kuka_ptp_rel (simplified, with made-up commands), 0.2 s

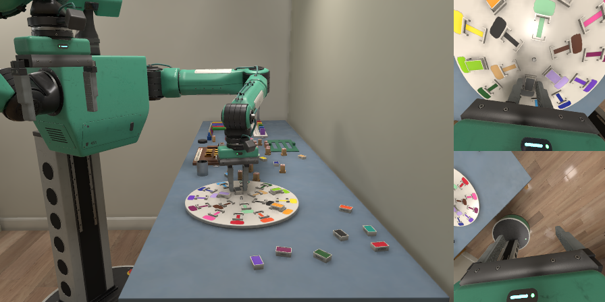R joints 146 66 -123 116 -63 99 -135, 451 -363 309, 0 0 -100, 0 -100 0, 110. L joints 91 30 -102 105 88 -78 25, 548 91 32, 0 0 -100, -76 -65 0, 30. Torso joints 572. Base. Camera 1021 -722 387, -51 82 -25, 85 53 -1

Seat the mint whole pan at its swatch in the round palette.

R: PTP_REL {A1 -0.10, A2 0.11, A3 -0.08, A4 0.21, A5 -0.16, A6 -0.17, A7 0.07}
L: PTP_REL {A1 1.69, A2 0.85, A3 0.16, A4 0.97, A5 1.49, A6 -0.66, A7 -0.18}
SET_torso({t1 2.0})
